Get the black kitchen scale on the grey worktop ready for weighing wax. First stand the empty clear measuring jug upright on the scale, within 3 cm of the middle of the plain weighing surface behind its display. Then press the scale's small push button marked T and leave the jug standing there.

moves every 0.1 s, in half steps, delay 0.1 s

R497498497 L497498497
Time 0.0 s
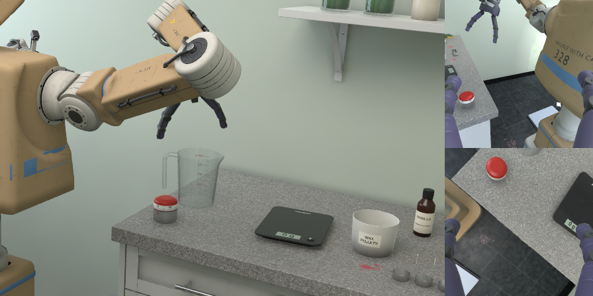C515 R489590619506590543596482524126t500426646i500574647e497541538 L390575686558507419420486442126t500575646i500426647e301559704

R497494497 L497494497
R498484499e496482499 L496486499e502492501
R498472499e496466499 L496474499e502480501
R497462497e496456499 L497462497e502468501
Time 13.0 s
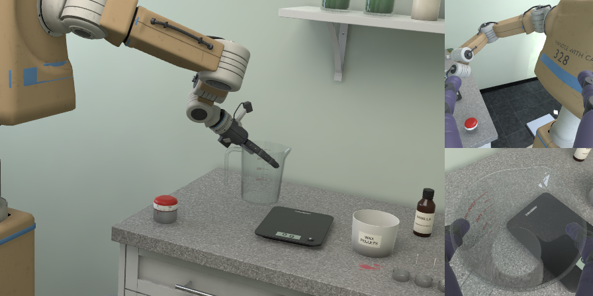C515 R539618666570562536546500411109t500436647i500562648e507545587 L390530686558507419420486442126t500575646i500426647e300514704

R588500452501488498500
R576510459501492498500
R556520467500494500500
R534522479
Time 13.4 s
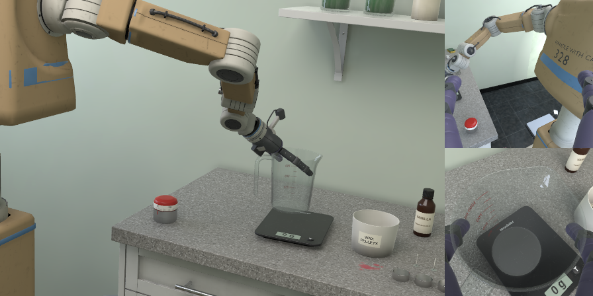C515 R558621656567562541553500415109t500436647i500562648e509542580 L391530686558507419420486442126t500575646i500426647e300514704

R516516488
R504508495
hold
hold
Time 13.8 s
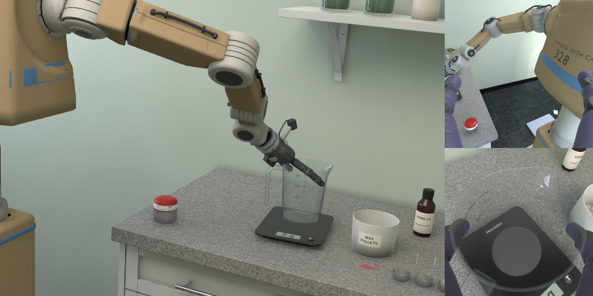C515 R561624655567562542553500415109t500436647i500562648e508544580 L391530686558507419420486442126t500575646i500426647e300514704

hold
hold
R494496500
R493496502
hold
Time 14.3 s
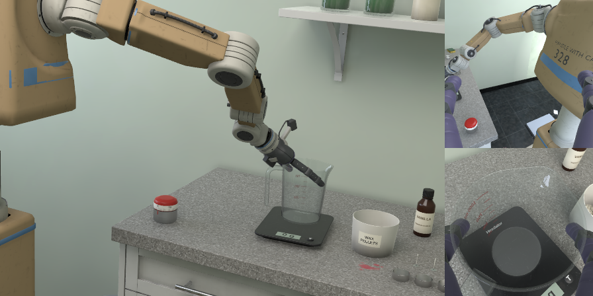C515 R561624655567562542553500415109t500436647i500562648e508544580 L391530686558507419420486442126t500575646i500426647e300514704

hold
R496494499
hold
R496498499
R496504499
R496510499
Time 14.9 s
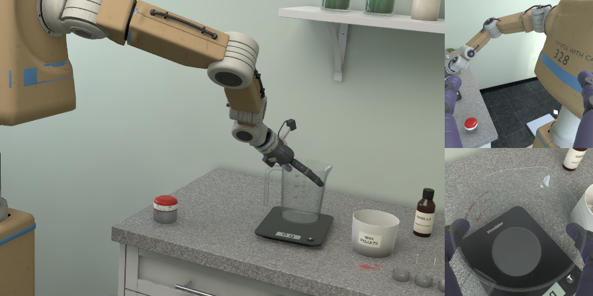C515 R560625656567562542553500415109t500436647i500562648e508544581 L391530686558507419420486442126t500575646i500426647e300514704

R497512497
R497510497t500508502i500488502
Rt500501500i500498500
Rt500498500i500502500
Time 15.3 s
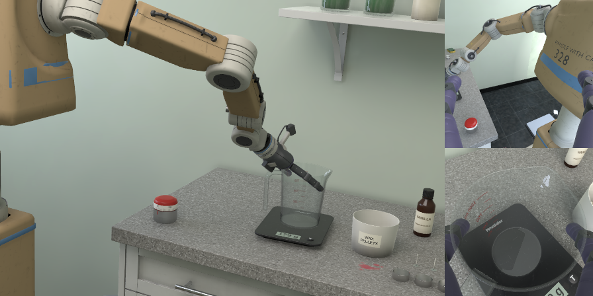C515 R560628656567562542553500415110t500436647i500563648e507546582 L391530686558507419420486442126t500575646i500426647e300514704

Rt500496500i500503500
Rt500492500i500508500
Rt500491500i500510499
Ri500507500
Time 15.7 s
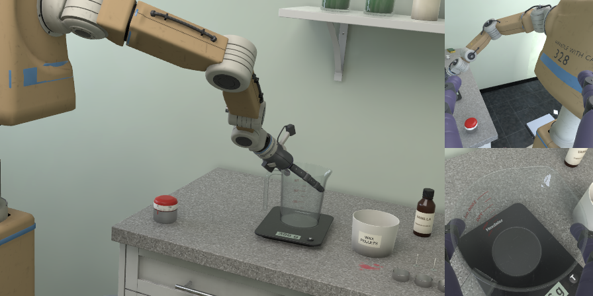C515 R560628656567562542553500415126t500427646i500571647e507546582 L391530686558507419420486442126t500575646i500426647e300514704

Rt500498500i500502500
R495494496t500492495i500507496
R486486491t500491494i500508494
R474472483t500493495i500508495
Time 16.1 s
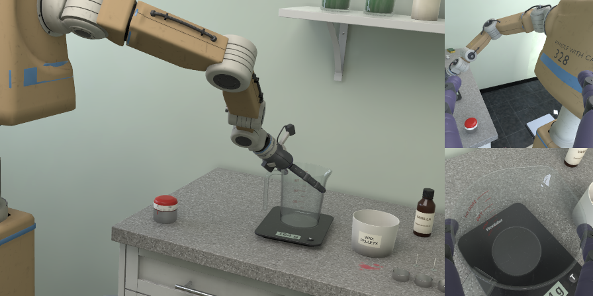C515 R559627655567562542553500415126t500419643i500578644e508545581 L391530686558507419420486442126t500575646i500426647e300514704

R460454473i500505497
R454446459
R469450438499500504500
R491460422498500508500
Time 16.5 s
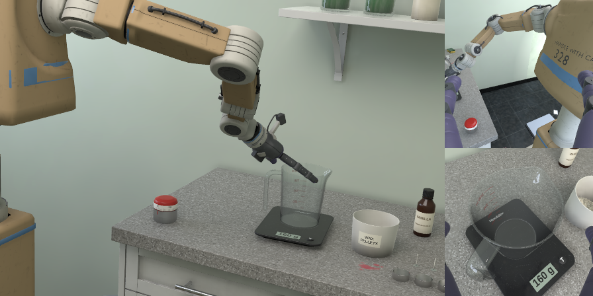C515 R552618646566562541553500415126t500417640i500582642e510538569 L390530686558507419420486442126t500575646i500426647e300514704

R518480416495500509500
R536496419493500510500
R539502428493500508500
R530500444496500507500
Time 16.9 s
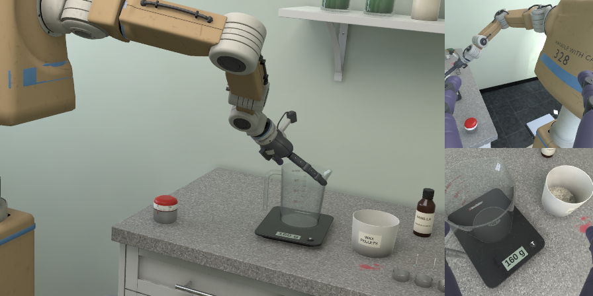C515 R558616630562568539553500415126t500417641i500583642e509532556 L391530686558507419420486442126t500575646i500426647e300514704

R516498461496500505500
R507498477
hold
R499496497
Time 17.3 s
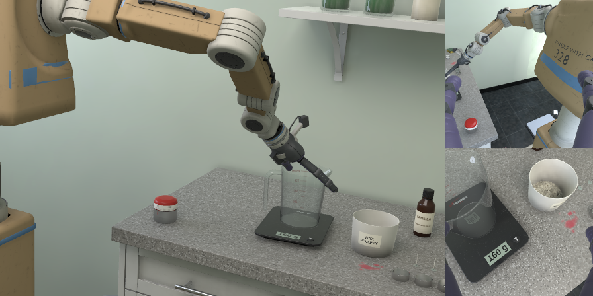C515 R561616624560570538553500415126t500417641i500583642e508531553 L390530686558507419420486442126t500575646i500426647e300514704

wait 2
Rt500503502i500498501
Rt500522511i500489506
Rt500556516i500459515
Rt500585507i500439514
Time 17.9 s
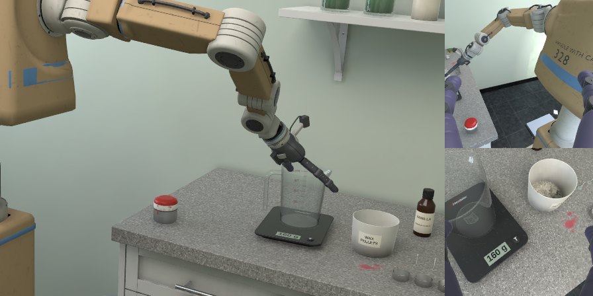C515 R561616624560570538553500415126t500429647i500577645e508531553 L391530686558507419420486442126t500575646i500426647e300514704

Rt500598482i500439508
Rt500572474i500462502
hold
Rt500514491i500485498
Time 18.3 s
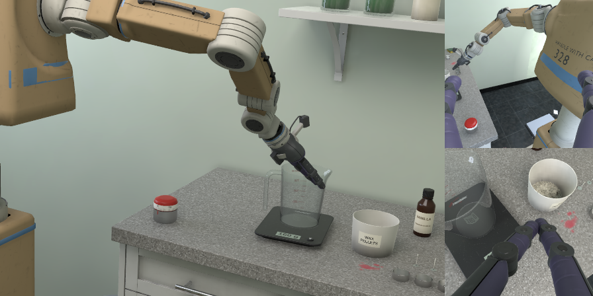C515 R561616624560570538553500415000t500521644i500531658e508531553 L391530686558507419420486442126t500575646i500426647e300514704

Rt500508494i500477493
Rt500495499i500475479
Rt500485500i500477461
Rt500480500i500486458
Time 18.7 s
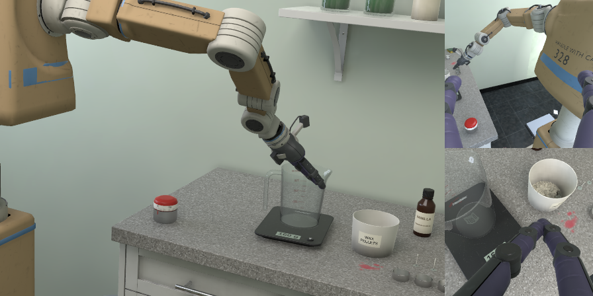C515 R561616624560570538553500415000t500519644i500526652e508531553 L391530686558507419420486442126t500575646i500426647e300514704

Rt500483502i500487466
Rt500494500i500492477
Rt500495501i500501492
Rt500498500i500500495
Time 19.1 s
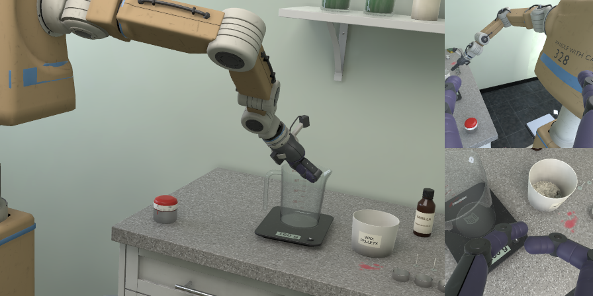C515 R561616624560570538553500415000t500503644i500512613e508531553 L391530686558507419420486442126t500575646i500426647e300514704

R498502499t500497501
R500514500t500501500i500499498
R501534503t500499501
R505560504t500500501
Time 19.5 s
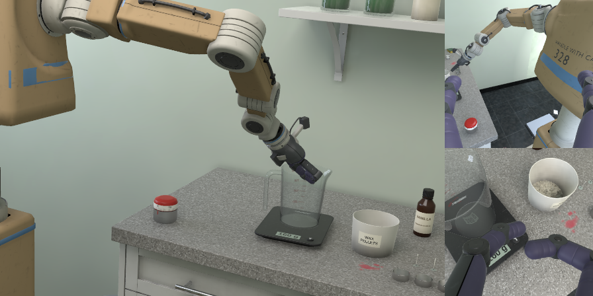C515 R562620625560570538553500415000t500500645i500512609e509533556 L390530686558507419420486442126t500575646i500426647e300514704

R506582506
R508590507500500500500i500499499
R507586504
R505578504500500500500
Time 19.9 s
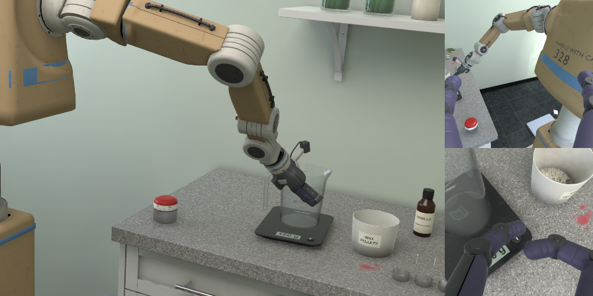C515 R564637626560571538553500415000t500500646i500512608e508544567 L391530686558507419420486442126t500575646i500426647e300514704

R501562503
R498548499
R497538497
R496524499
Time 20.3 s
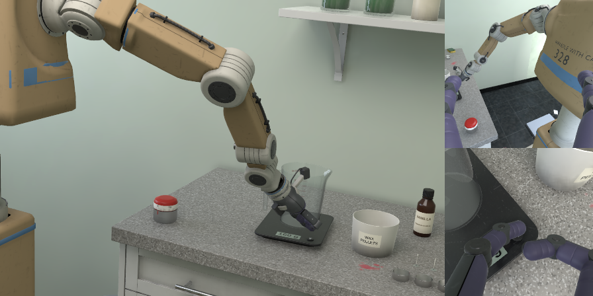C515 R565650627560571538553500415000t500500646i500511608e505554573 L390530686558507419420486442126t500575646i500426647e300514704

R496518501
R496514499
R497512497
hold
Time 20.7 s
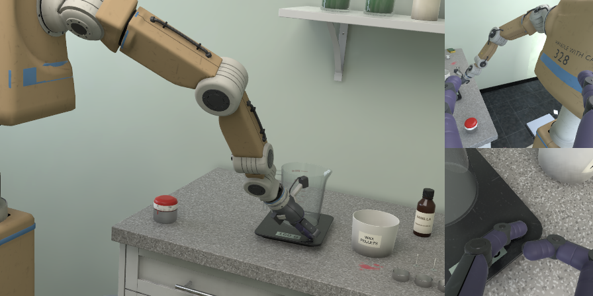C515 R565654627560570538553500415000t500501645i500511608e503557575 L390530686558507419420486442126t500575646i500426647e300514704

R497506495t500498502
R497494495
R496472492t500498503
R495440490t500498502
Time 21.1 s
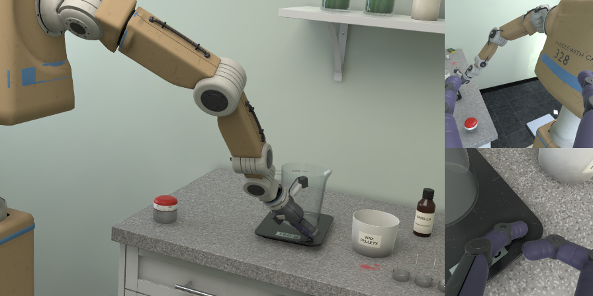C515 R564653627560571538553500415000t500501646i500511608e505554574 L390530686558507419420486442126t500575646i500426647e301514704

R493416483
R484406472t500500499
R480406464
R479408460t500501499
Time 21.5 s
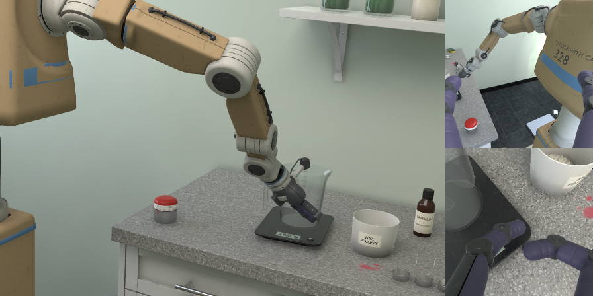C515 R562637623560571537553500415000t500499647i500511608e509539560 L390530686558507419420486442126t500575646i500426647e300514704

R481416461
R483426466
R486442472
R491460482
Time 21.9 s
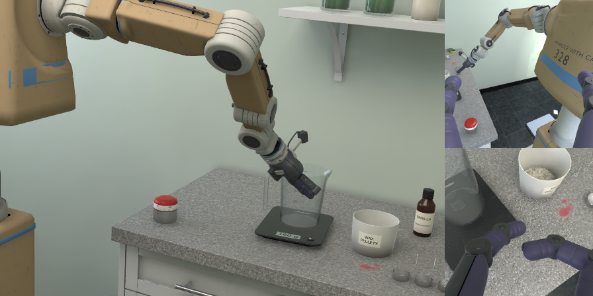C515 R559621615560571538553500415000t500500646i500511608e507529548 L391530685558507419420486442126t500575646i500426647e301514704

R493474489
hold
R497494497
hold
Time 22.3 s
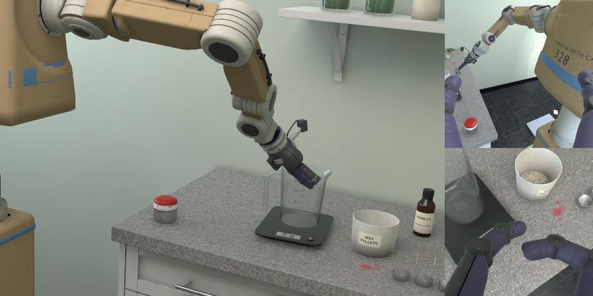C515 R558617613560571538553500415000t500500646i500511608e506527545 L391530686558507419420486442126t500575646i500426647e301515704

hold
Rt500498501i500500502
Rt500483505i500506517
Rt500457507i500528535
Rt500439502i500552536
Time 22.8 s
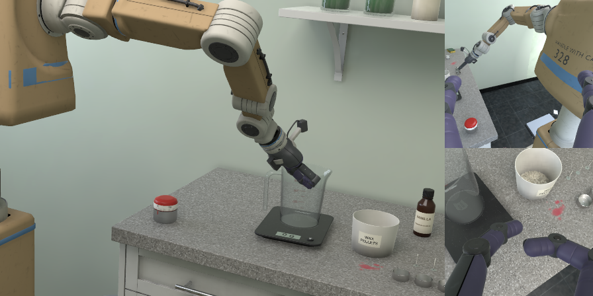C515 R558617613560571538553500415018t500483651i500518626e506527545 L391530686558507419420486442126t500575646i500426647e300514704

Rt500443495i500555521
Ri500538505
Rt500484495i500518499
Ri500506499
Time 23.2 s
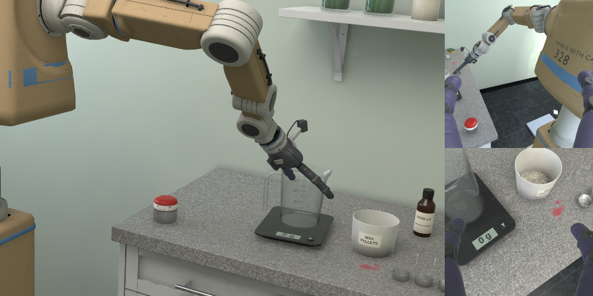C515 R558617613560571538553500415126t500427647i500572647e506527545 L391530686558507419420486442126t500575646i500426647e300514704

hold
hold
hold
hold
hold
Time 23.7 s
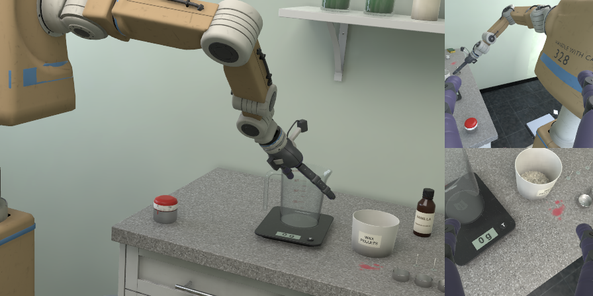C515 R558617613560571538553500415126t500425646i500574647e506527545 L391530686558507419420486442126t500575646i500426647e300514704

hold
hold
hold
hold
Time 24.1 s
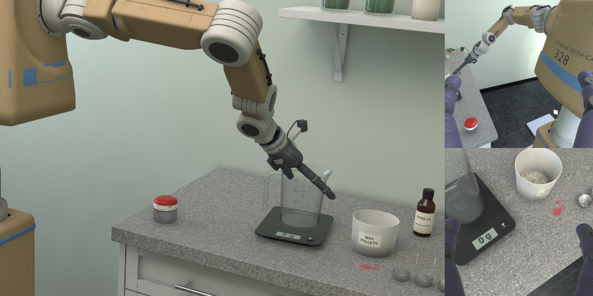C515 R558617613560571538553500415126t500425646i500574647e506527545 L391530686558507419420486442126t500575646i500426647e300514704

hold
hold
hold
hold
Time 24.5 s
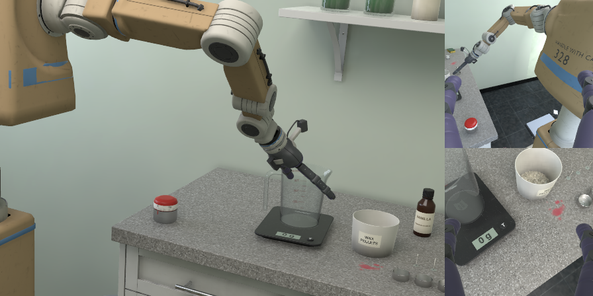C515 R558617613560571538553500415126t500425646i500574647e506527545 L391530686558507419420486442126t500575646i500426647e300514704

done
